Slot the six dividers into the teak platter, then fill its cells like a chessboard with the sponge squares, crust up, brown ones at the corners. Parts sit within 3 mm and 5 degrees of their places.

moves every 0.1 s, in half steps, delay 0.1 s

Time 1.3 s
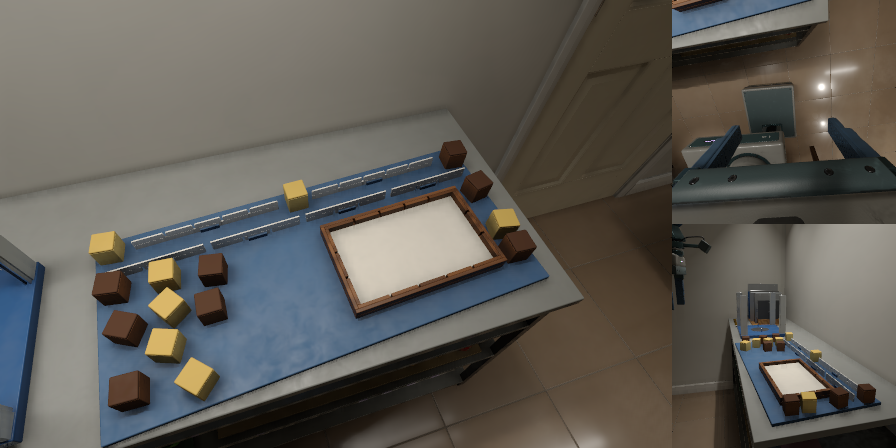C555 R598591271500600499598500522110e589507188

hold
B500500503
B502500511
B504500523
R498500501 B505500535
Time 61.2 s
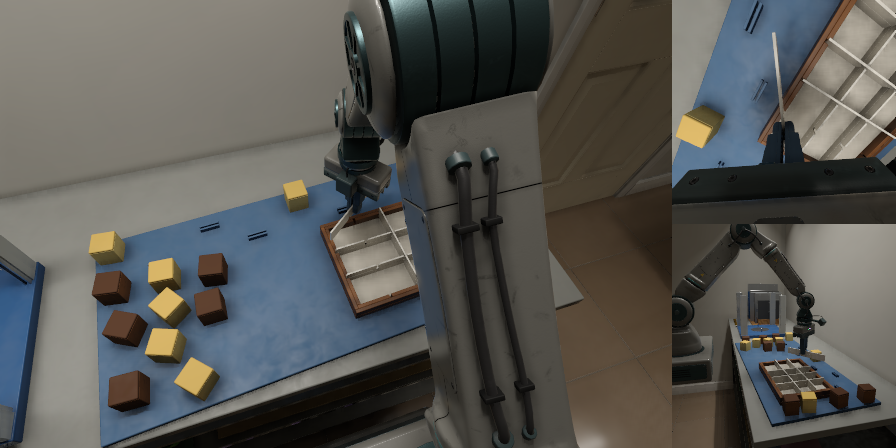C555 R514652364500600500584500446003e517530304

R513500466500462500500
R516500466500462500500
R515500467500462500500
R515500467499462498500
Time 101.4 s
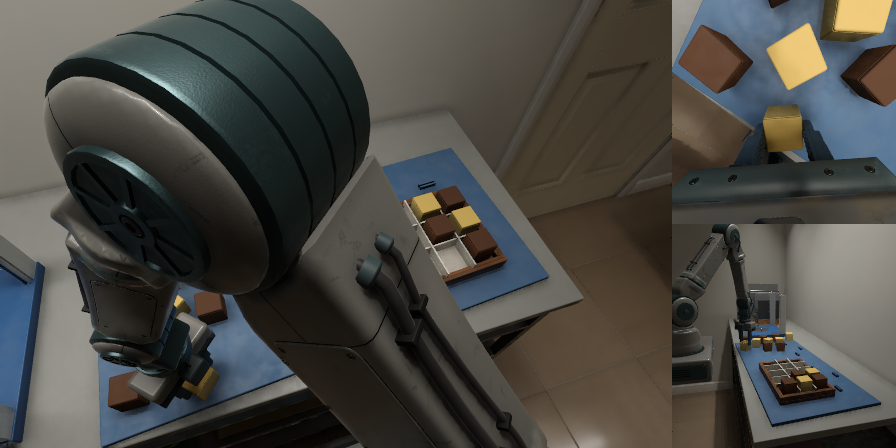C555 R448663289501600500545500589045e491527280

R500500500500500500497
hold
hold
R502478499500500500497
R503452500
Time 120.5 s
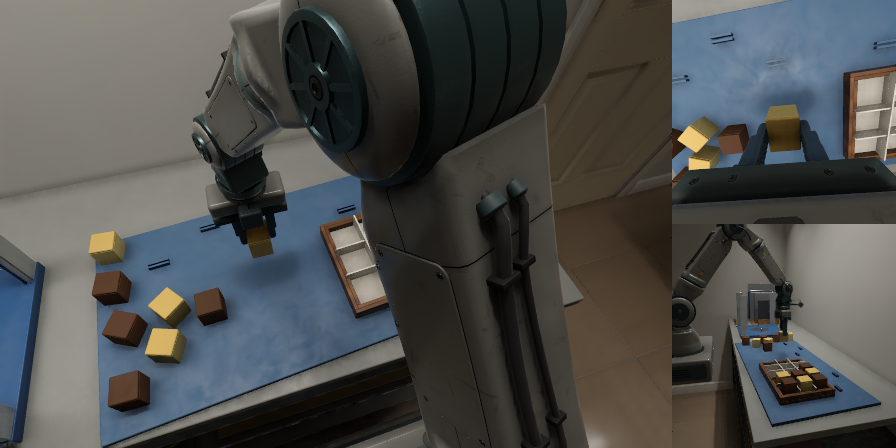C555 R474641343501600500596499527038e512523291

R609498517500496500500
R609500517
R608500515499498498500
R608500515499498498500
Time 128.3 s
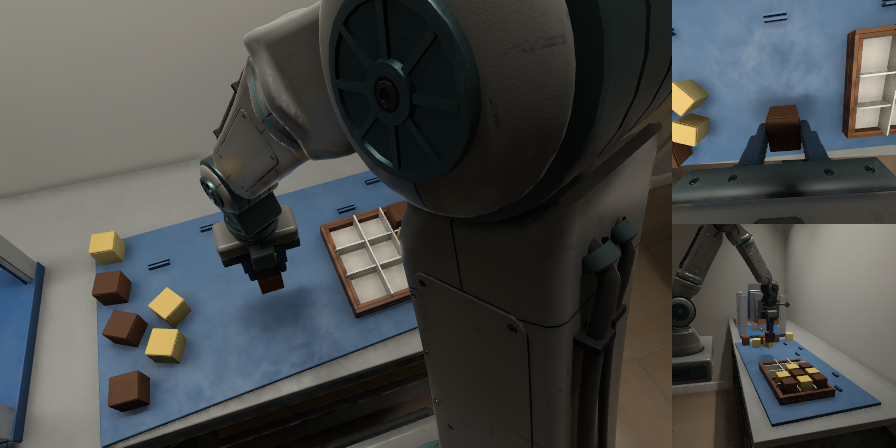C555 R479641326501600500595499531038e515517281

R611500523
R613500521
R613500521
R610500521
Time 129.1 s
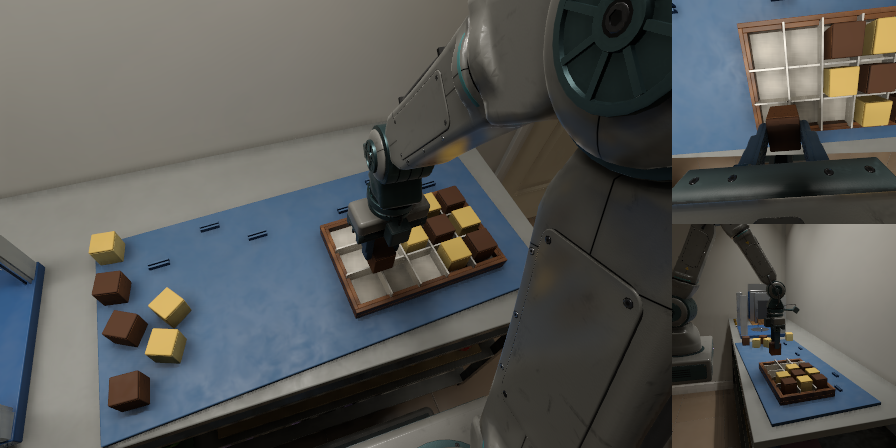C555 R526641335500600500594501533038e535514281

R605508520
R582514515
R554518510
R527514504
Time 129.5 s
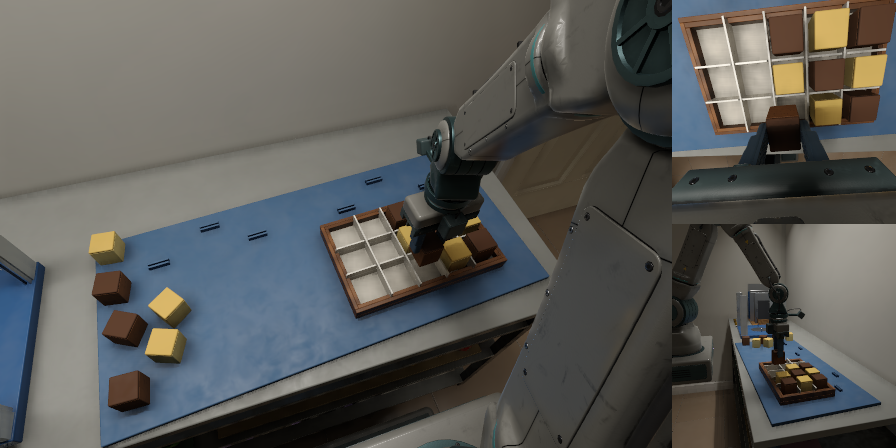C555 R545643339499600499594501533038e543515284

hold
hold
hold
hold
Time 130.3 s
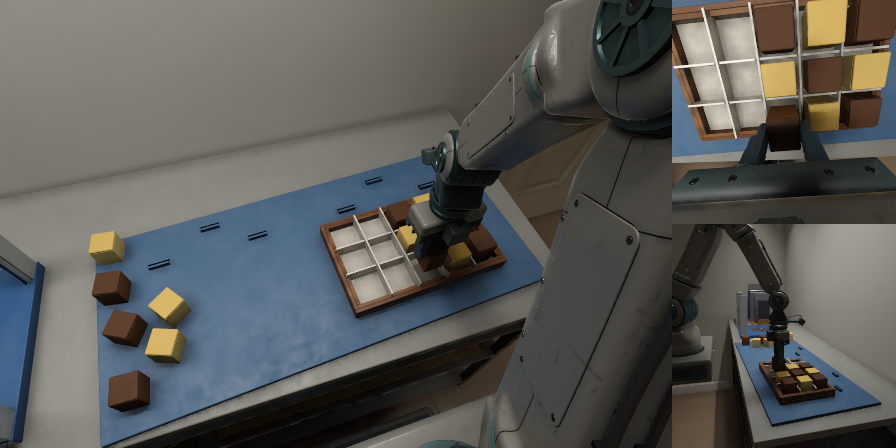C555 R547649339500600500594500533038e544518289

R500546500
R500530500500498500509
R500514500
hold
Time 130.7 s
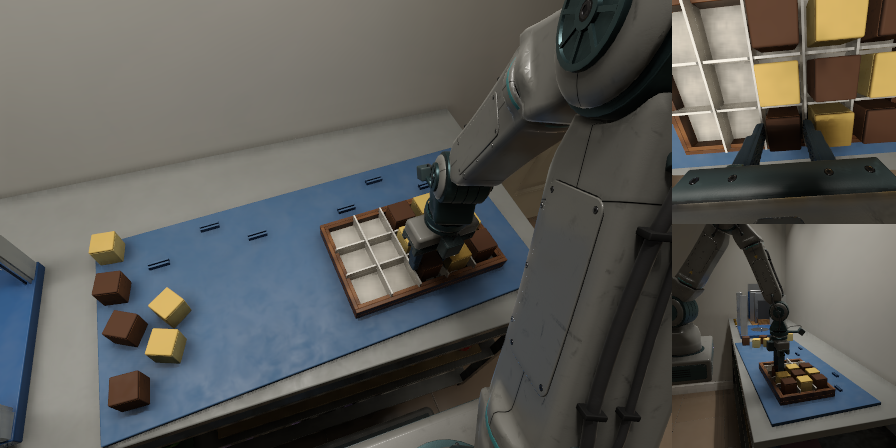C555 R547659339500600499594501534047e545523297

hold
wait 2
R500478500
R499450498
R493420498500498500500
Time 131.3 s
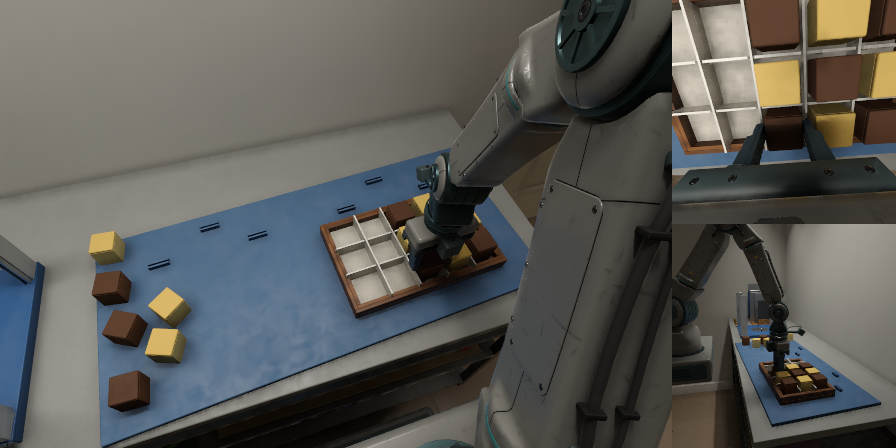C555 R547658339500600499594501534047e545522296

R479408496500494500507
R444426492500490500500
R411456485500486500500
R391482483499484498500
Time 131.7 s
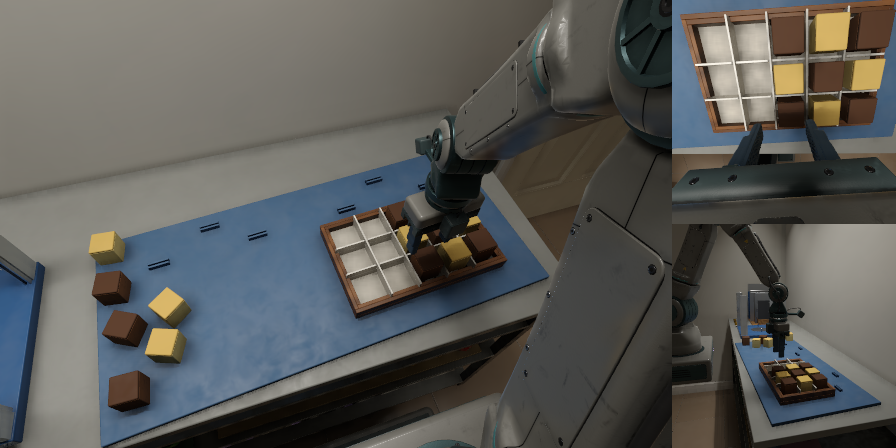C555 R542641338500600500593500537054e542514282

R387494481498484501500
R384500481498486501500
R384500481500486500500
R384500481500484500500
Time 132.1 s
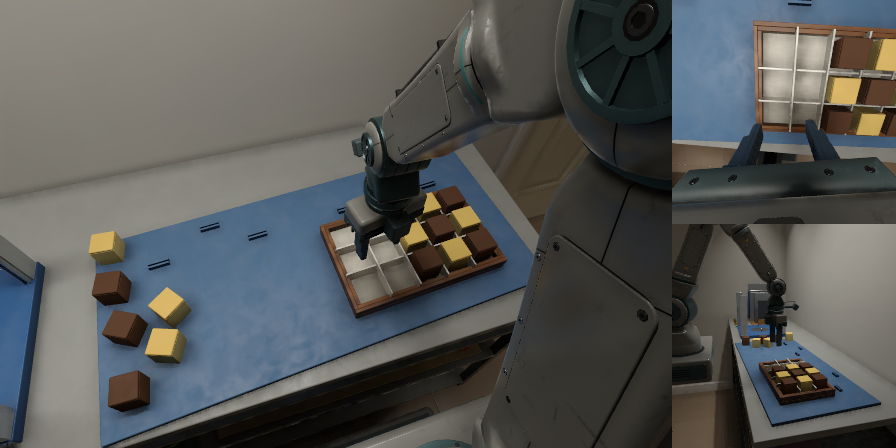C555 R519639334500600499588500547054e534513279

R387500481500484500500
R387502481500484500500
R387500481501484502500
R385500480500484503500
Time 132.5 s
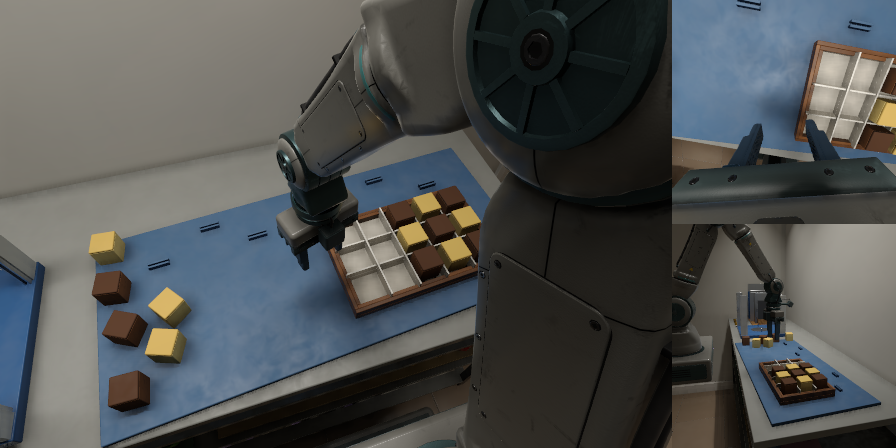C555 R495639330501600500582499557054e525515281

R387500481498484501500
R385500483500484500500
R385500483500484500500
R385500480500484500500
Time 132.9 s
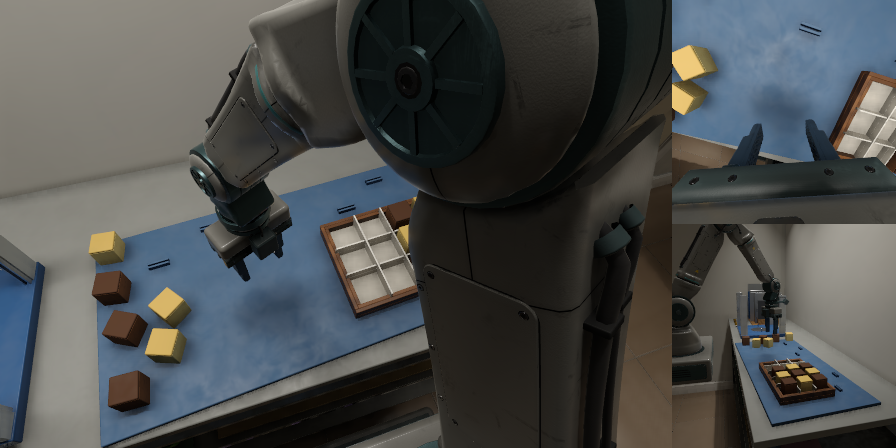C555 R471639327501600500575500566054e515518283

R387502481501484502500
R387506481501484502500e447534520
R391514480500484500500
R405540485500484500500
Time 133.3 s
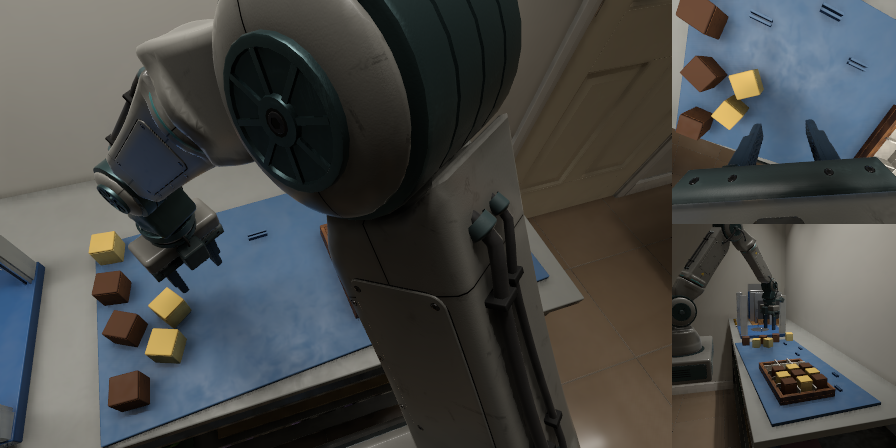C555 R447639322501600500567499574054e504524287

R423566488500486500500
R455570493498488501500
R480558498500492503500
R497532500501496502500
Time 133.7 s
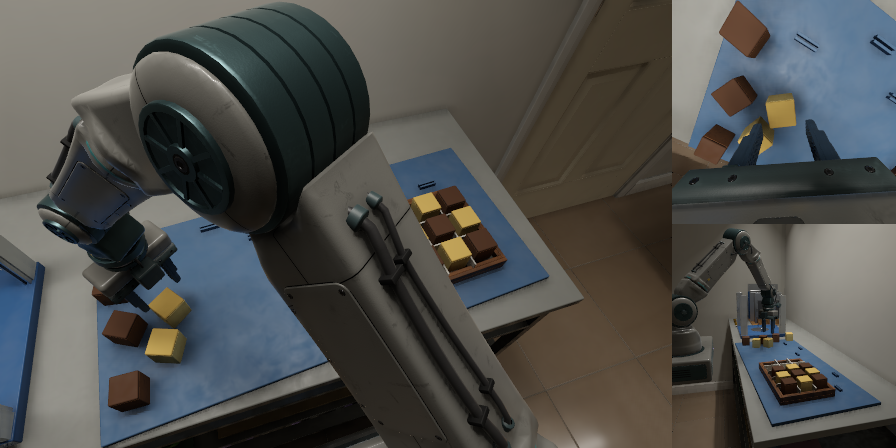C555 R431649320502600500560499580054e491535292

hold
hold
hold
hold
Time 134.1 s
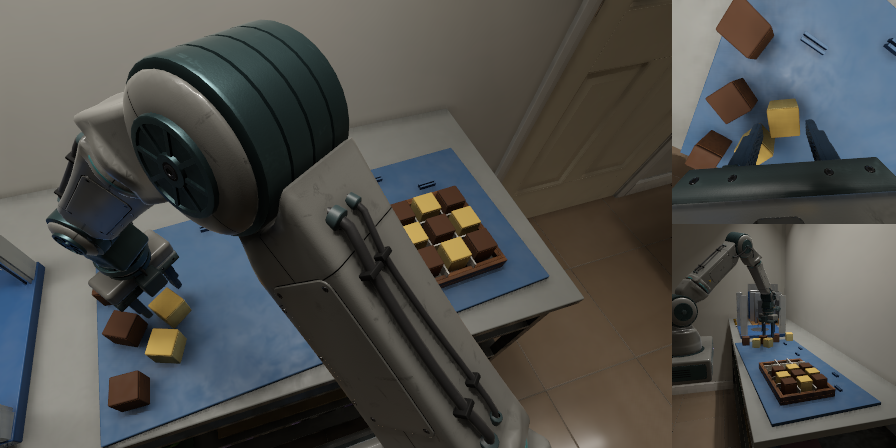C555 R430654320501600500557499582054e489537293

hold
R500518500500500500497
R500536500
R500542500
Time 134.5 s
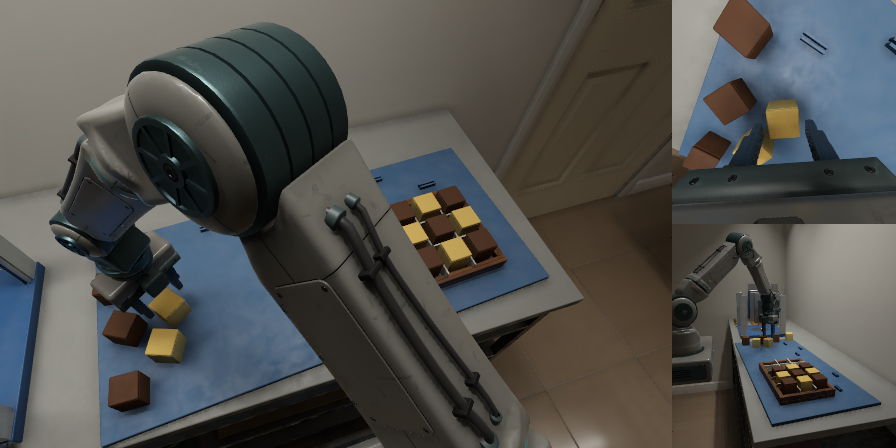C555 R430657320501600500557499582051e489537293

R500534500500500500497
R500518500
R500508500500500500497
hold
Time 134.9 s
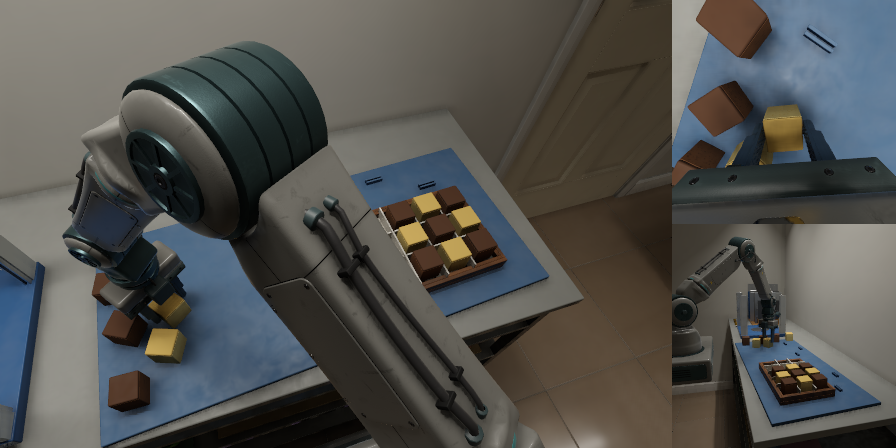C555 R430663320501600500557500582045e486541295

R500498500500500500497
R500498500
R500500500500500500497
R500496500
R500478500
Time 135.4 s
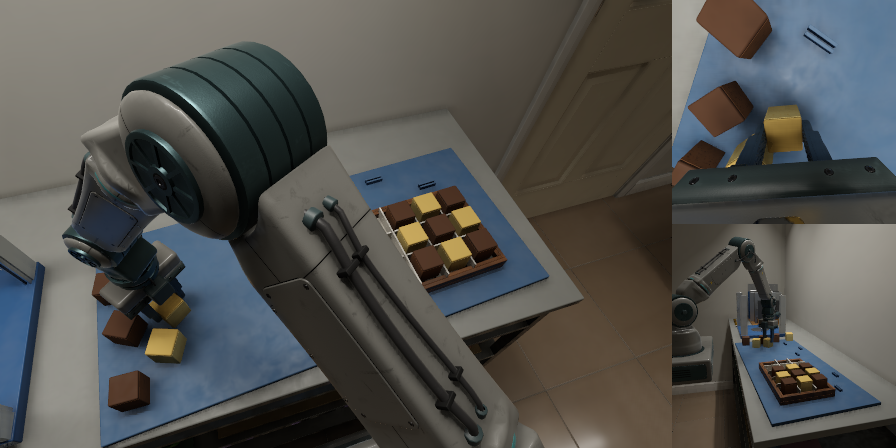C555 R430663320501600500557499582042e486541295

R503452500500500500497
R512422505500506500500
R524406511500512500500
R553420524500516500497
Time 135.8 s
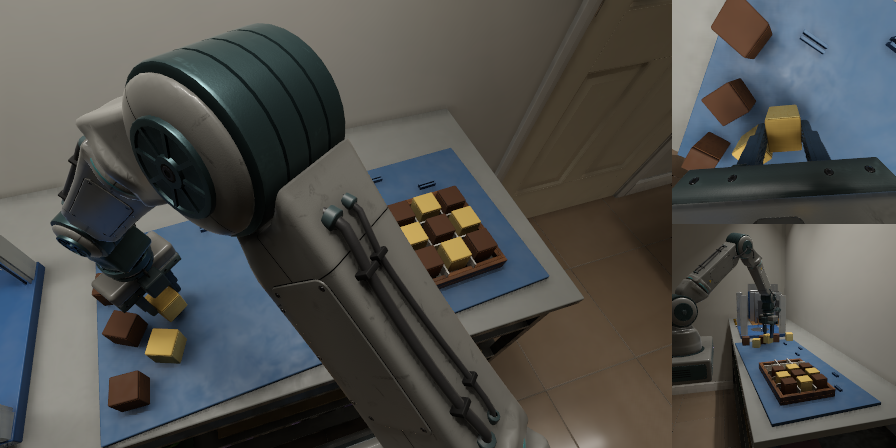C555 R431653320501600500559499581040e490536293

R580448535500516500500
R599476546500518500500
R603492547498518501500
R605500546500518500500
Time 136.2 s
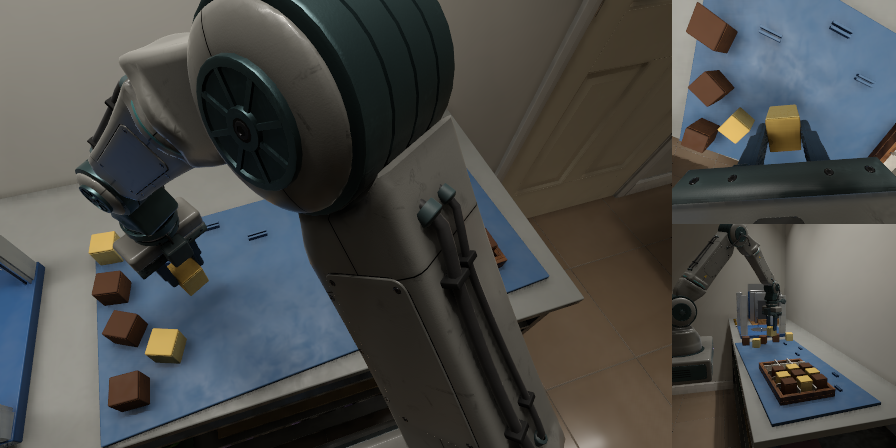C555 R446641327501600500568499574039e502527290

R605500546500518500497
R608500546500520500500
R606500548500520500500
R606500548499518498500
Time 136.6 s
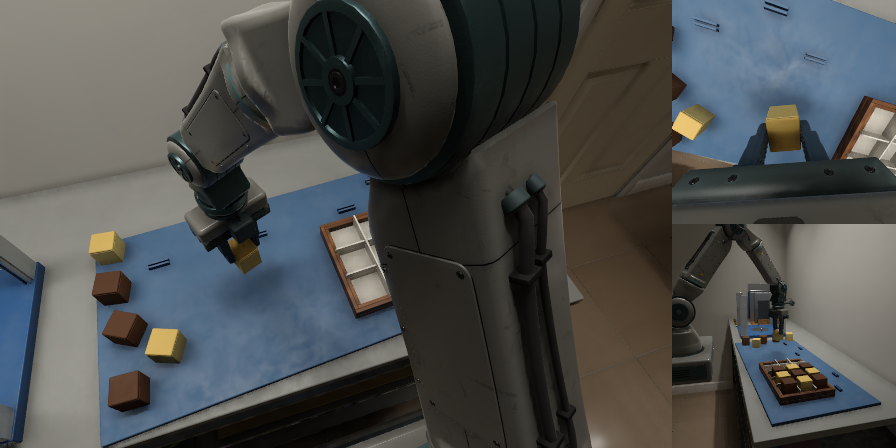C555 R468641336500600500577500564038e513523291

R605500546499518498500
R606500548500518500500
R606498548500518500500
R606498548500518500500
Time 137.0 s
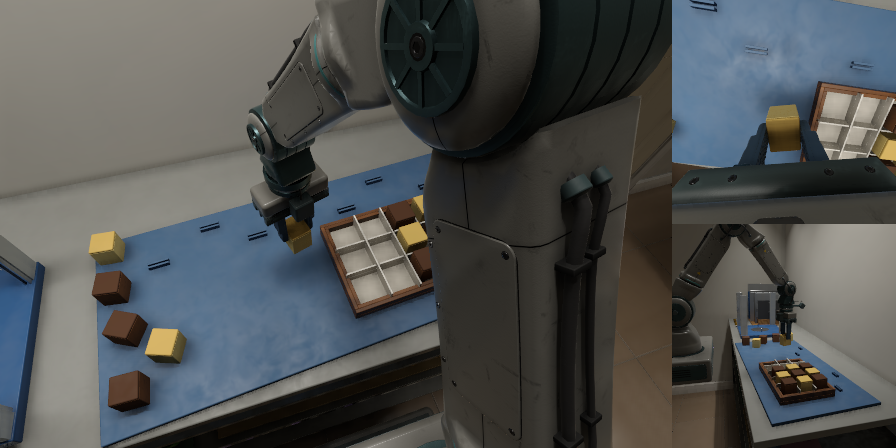C555 R490641346500600499585500553038e522522293

R605500546502518499500
R605504546502520499500
R599508543500518500500
R580516535500514500500
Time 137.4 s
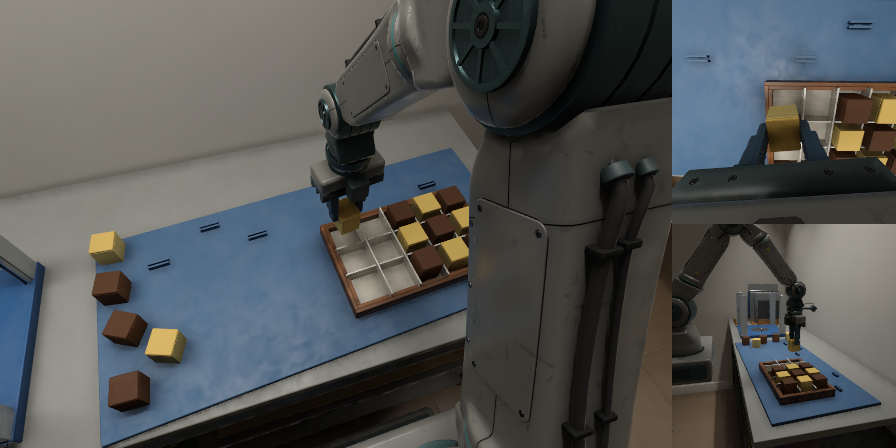C555 R511642356500600500591500541038e531522296

R553520524500510500500
R524514511
hold
hold
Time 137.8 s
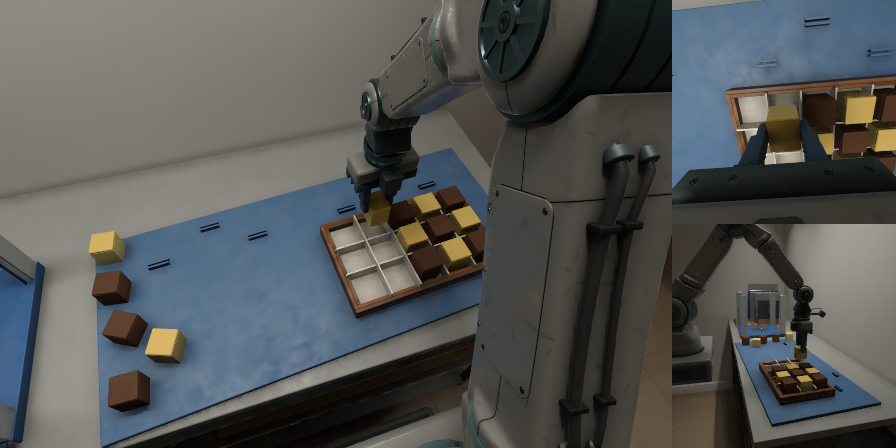C555 R524645362500600499594501534038e536525300

hold
R500518500
R500540500
R499556498
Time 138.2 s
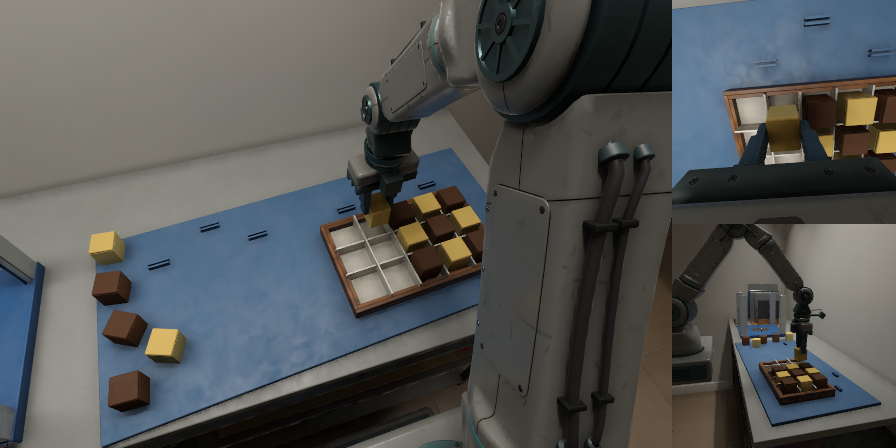C555 R524647361500600499594500534038e536525301

R499558498
R500546500
R500530500500500500509
R500514500
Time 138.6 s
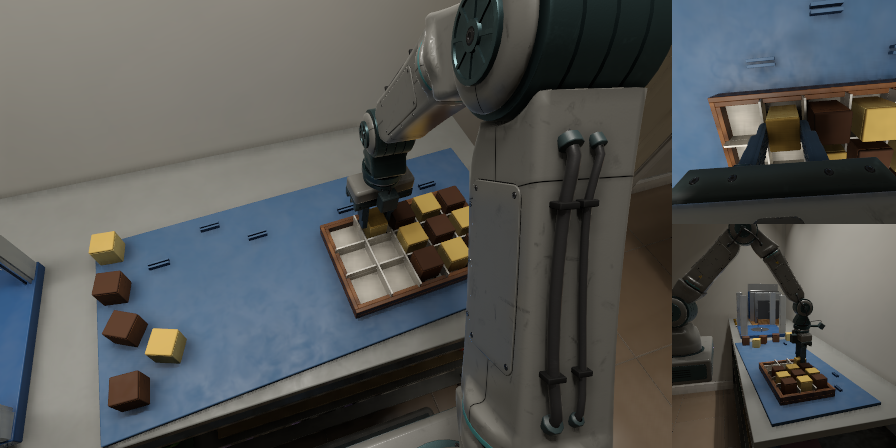C555 R524657361500600499594500534038e535531307

hold
hold
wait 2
R500478500
R499452498
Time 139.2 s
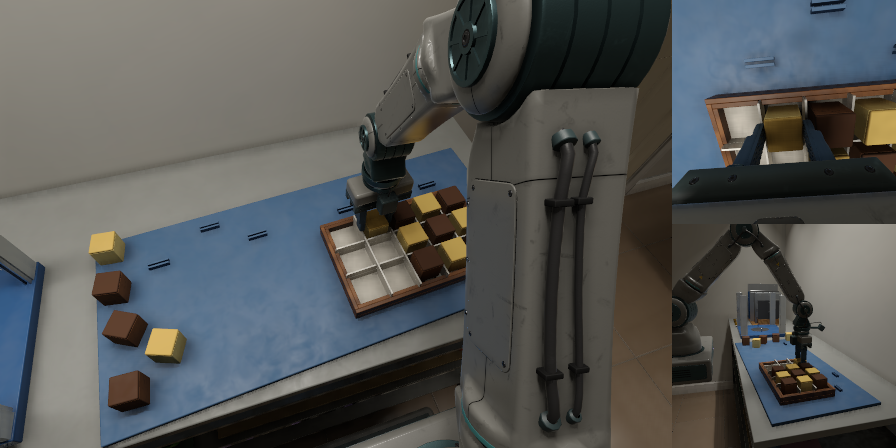C555 R524659361500600499594500534047e535532308

R493422498
R482408494500502500507
R451424488
R418454479500504500500
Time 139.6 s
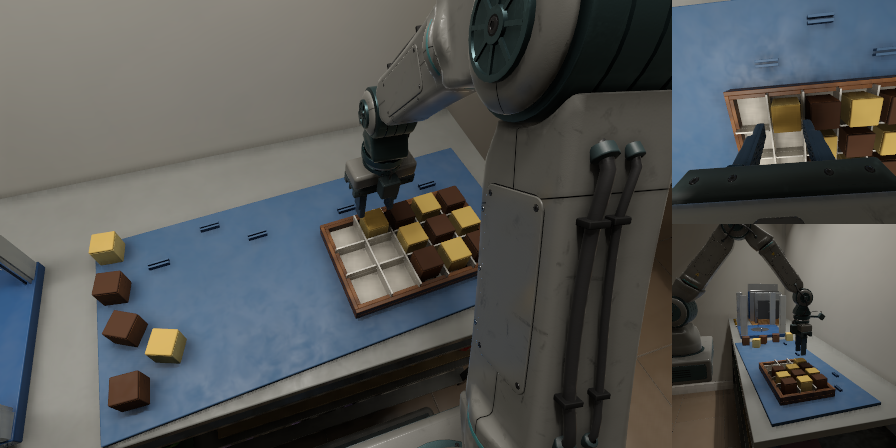C555 R522645361500600499594500533053e535525300

R396480474
R392494472500504500500e460498492
R392500472500506500500
R392502472498506501500
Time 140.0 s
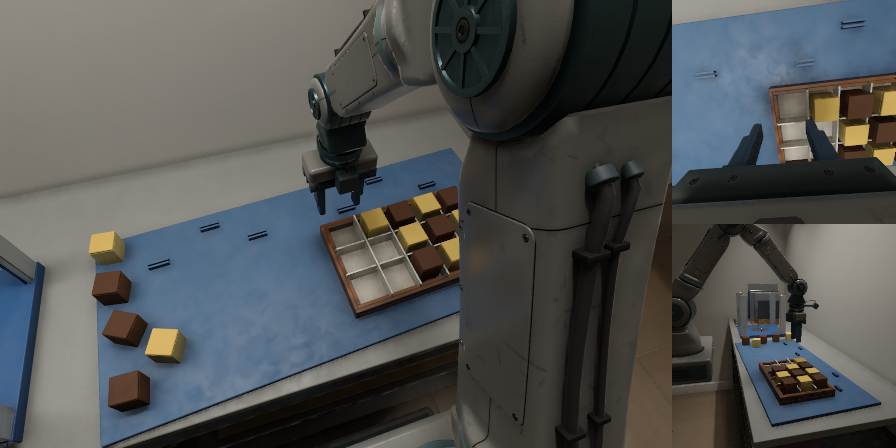C555 R503639356500600500595500531054e527522295

R389500472498504501500
R389500472500504500500
R391500470500506500500
R391500470
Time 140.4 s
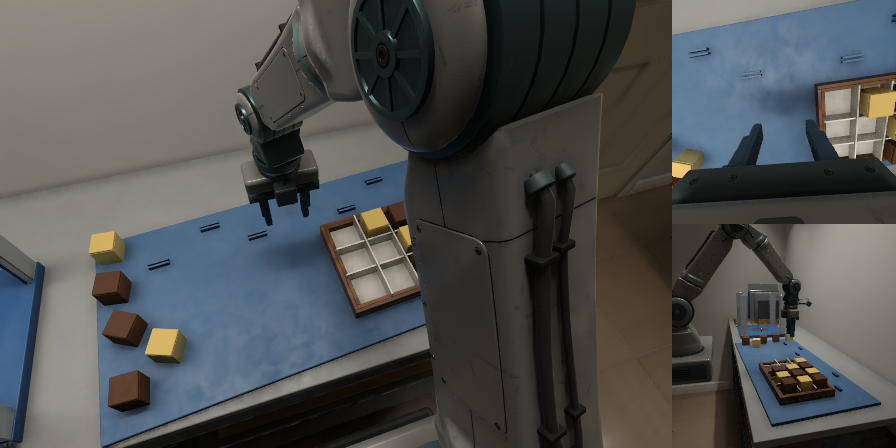C555 R483639351500600499596500528054e517524294

R392500472500504500500
R390500473500504500500
R392500472500506500500
R392500472
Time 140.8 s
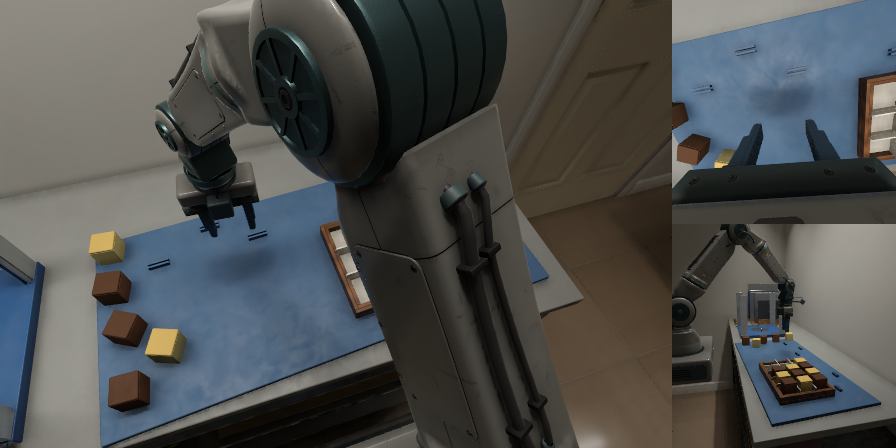C555 R457639344501600499597499524054e505527293

R392500472501504502500
R391500470501504502500
R391500470500504500500
R391500470500504500500
